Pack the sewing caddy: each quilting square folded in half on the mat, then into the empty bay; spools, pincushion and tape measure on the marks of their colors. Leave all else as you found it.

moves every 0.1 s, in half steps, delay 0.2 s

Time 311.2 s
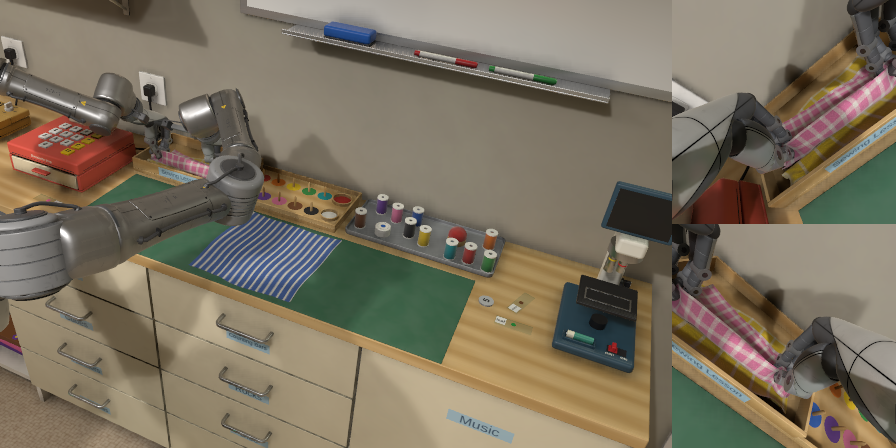C534 R437701600500600500530500595000t518548632i526560637m506557635r489551632e462650494 L395701618500600500450500413000t518452633i525440636m507442635r489449632e303625560

Rt503528485 Lt503471485
Rt503528485 Lt503471485
R499496498502500499500t503528485 L499496498t503471485
R502490501506500498500t503528485 L501490502505500497500t503471485
R505482505512500497500t503528485 L502482506511500493500t503471485
R507472511517500494500t503528485 L503474512514500492500t503471485
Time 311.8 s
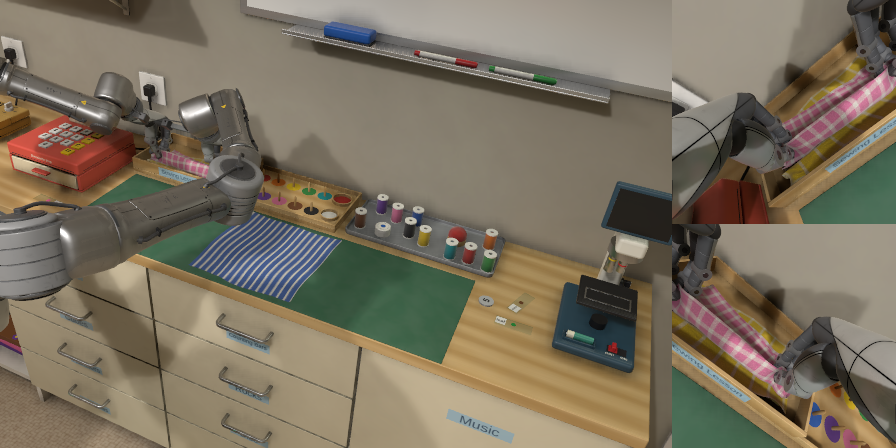C534 R437700601501600503530497595000t518548632i526560637m506557635r489551632e462650494 L396700619502600503450503413000t518452633i525440636m507442635r489449632e303625560

R506466517521500493500t503528485 L505468517518500489500t503471485
R509464518523500492500t503528485 L507464521521500486500t503471485
R509462520525500492500t503528485 L507462521523500486500t503471485e492514502
R512462522525500493500t503528485 L510464522523500486500t503471485
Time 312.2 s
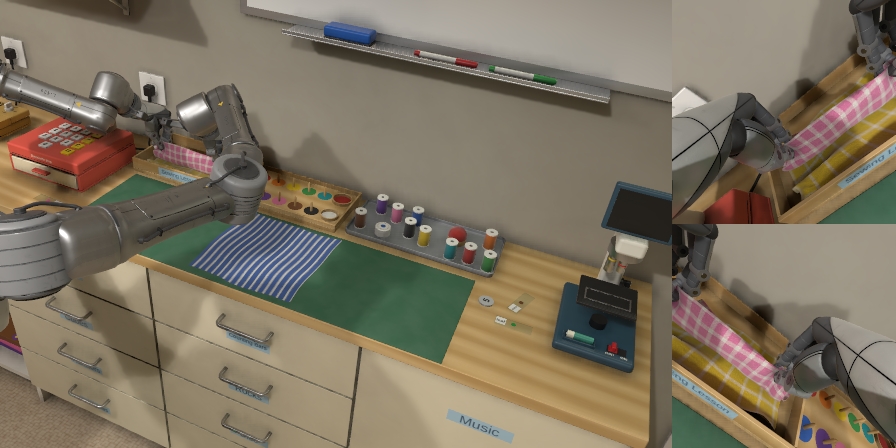C534 R439694605505599516529484594000t518548632i526560637m506557635r489551632e464648492 L397694623508599514451516414000t518452633i525440636m507442635r489449632e299626561

R512462524525500493500t503528485 L510462524523500486500t503471485
R513462526527500491500t503528485 L509462527523500486500t503471485
R513460528525500492500t503528485 L510460530524500488500t503471485
R514458531523500492500t503528485 L513458534522500488500t503471485
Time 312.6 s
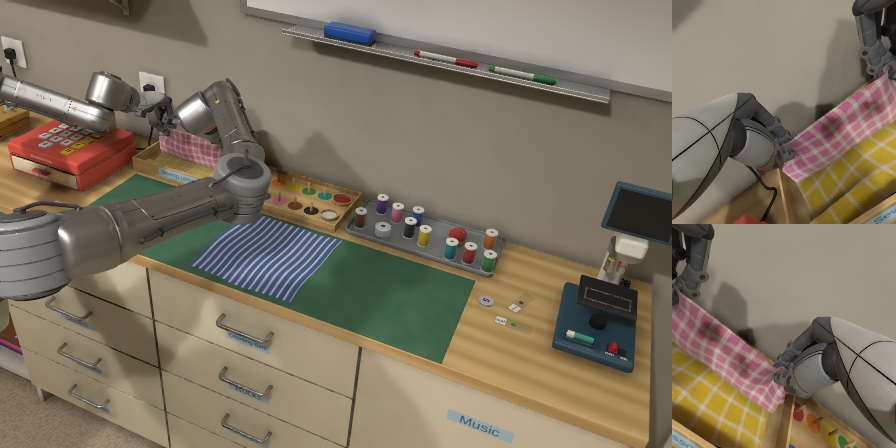C534 R442685612511593536528463589000t518548632i526560637m506557635r489551632e466647491 L400685630518593532454537419000t518452633i525440636m507442635r489449632e297630561

R517458533521500494500t503528485 L515460535518500489500t503471485
R517462533517500495500t503528485 L513462536516500490500t503471485e519514501
R516468529514502496500t503528485 L512466532513500493500t503471485
R512476522t503528485 L510472524509500494500t503471484
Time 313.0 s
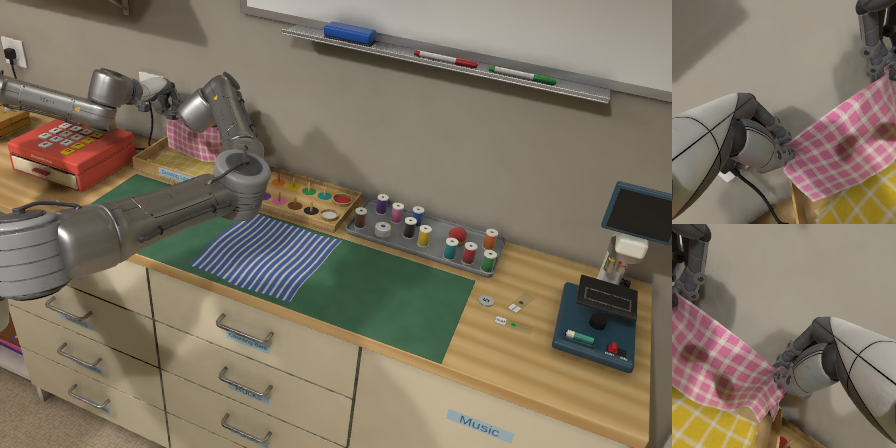C534 R446677620515587548526450583000t518548632i526560637m506557635r489551632e465645492 L404677638524587543457550425000t518452633i525441636m507442635r489449632e299633561

R508482514506500498500t503528485 L506480515t503471484
Rt503528485 Lt503471485
Rt503528485 Lt503471485
Rt503528485 L499498498502500499500t503471485
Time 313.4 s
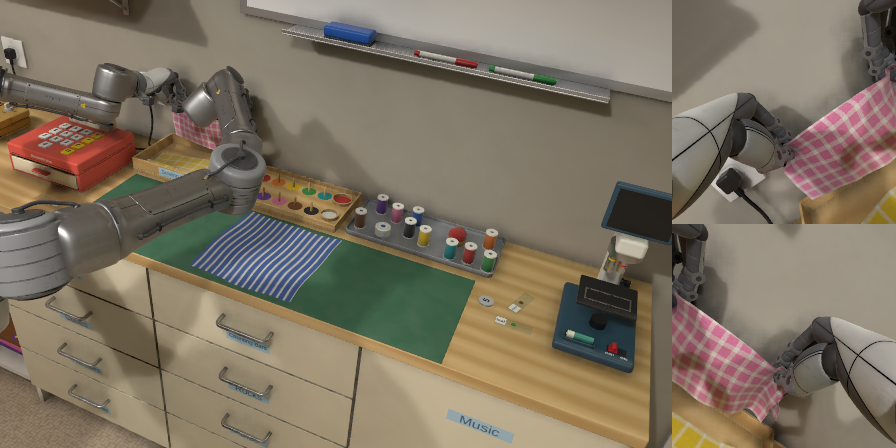C534 R447674623516585550525447581000t518548632i526560637m506557635r489551632e463644494 L405674641526585545458552426000t518452633i525441636m507442635r489449632e301633561

Rt503528485 Lt503471485
R499498498t503528485 L498498499t503471485
Rt503528485 Lt503471484
Rt503528485 Lt503471484
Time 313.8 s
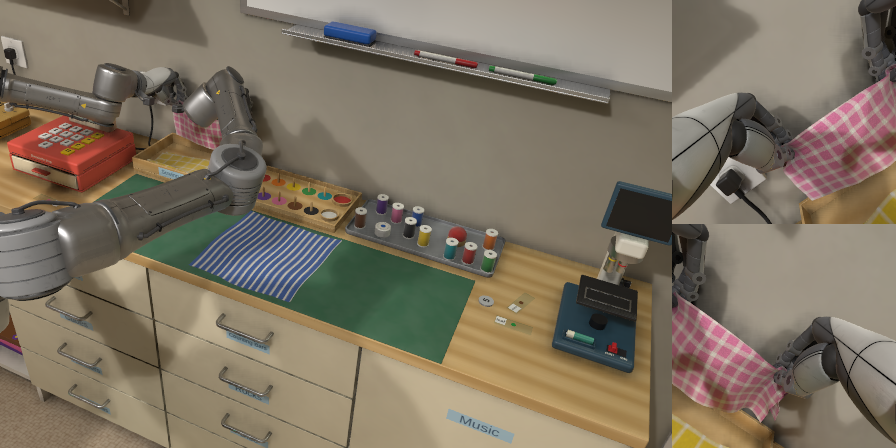C534 R447674623516585551526447581000t518548632i526560637m506557635r489551632e463644494 L405674642526585546458553426000t518452633i525441636m507442635r489449632e301633561

Rt503528485 Lt503471485
Rt503528485 Lt503471485
Rt503528485 Lt503471485
Rt503528485 Lt503471485
Rt503528485 Lt503471485
R499502496t503528485 L499502498t503471485
R499510496t503528485 L499508498t503471485
R499520496t503528485 L499518496t503471485
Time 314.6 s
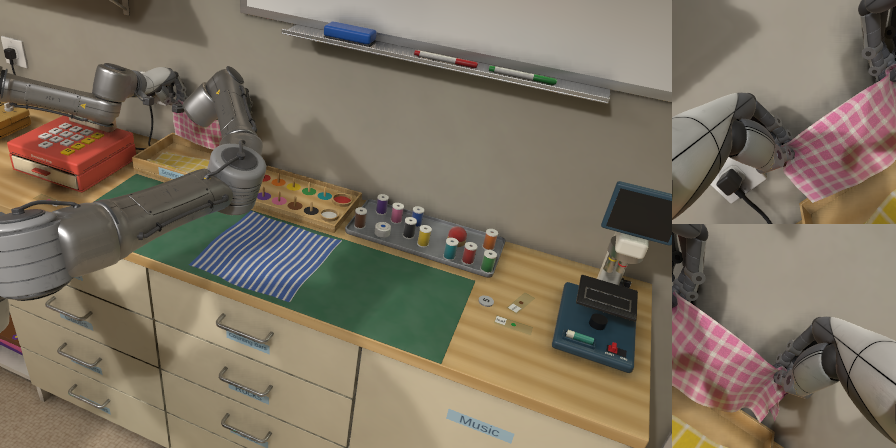C534 R447674624516585551526447581000t518548632i526560637m506557635r489551632e463644494 L405674642526585546458553426000t518452633i525441636m507442635r489449632e301634561

R501528496t503528485 L497528497t503471485
R498532492498500499500t503528485 L496534491498500501500t503471485
R494534485496500501500t503528485 L492534486496500501500t503471485
R490530476494500502500t503528485 L488530478495500503500t503471485
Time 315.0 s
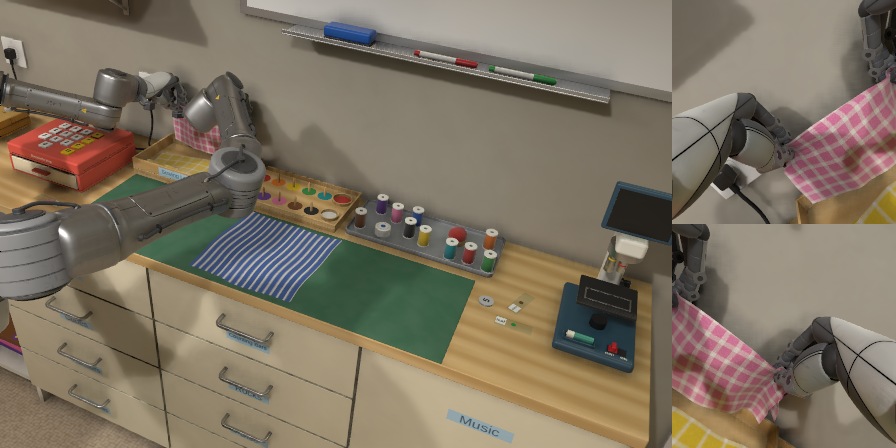C534 R447679623516585550526447581000t518548632i526560637m506557635r489551632e463647494 L405679641526585546458553426000t518452633i525441636m507442635r489449632e301638561

R490526470490500503500t503528485 L486526471491500504500t503471485e497500503
R488524468486500504500t503528485 L488522468489500507500t503471485e496486499
R488524468485500504500t503528485e499510498 L488522468487500507500t503471485
R488522470483500506500t503528485 L486524471484500508500t503471485
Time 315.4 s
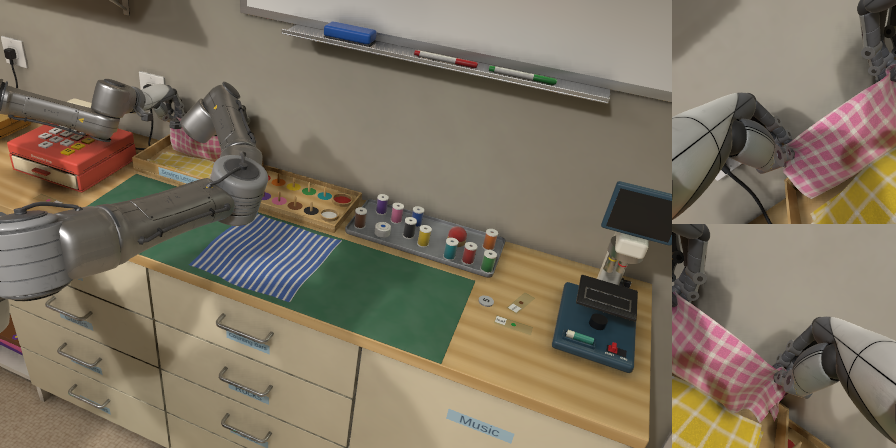C534 R444687617514589544526454585000t518548632i526560637m506557635r489551632e465649492 L403687635523588540456547423000t518452633i525441636m507442635r489449632e299638561

R486526469481500507500t503528485 L486526471482500511500t503471485
R486522471481500505500t503528485 L486522471482500511500t503471485
R488522470479500506500t503528485 L486522469480500511500t503471485
R488522470477500508500t503528485 L488522470480500511500t503471485
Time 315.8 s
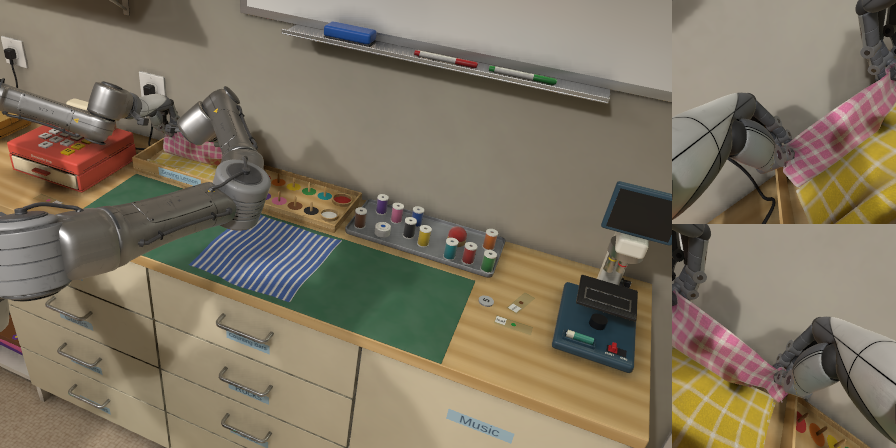C534 R442692612511593534528464589000t518548632i526560637m506557635r489551632e465650491 L400692630518593531454536419000t518452633i525441636m507442635r489449632e298634561

R488522470475500508500t503528485 L488522470478500512500t503471485
R489522472477500506500t503528485 L489522472478500512500t503471485
R487520474477500506500t503528485 L489518474481500513500t503471485e524476498
R490516478481500507500t503528485 L490516478482500511500t503471485e524480498
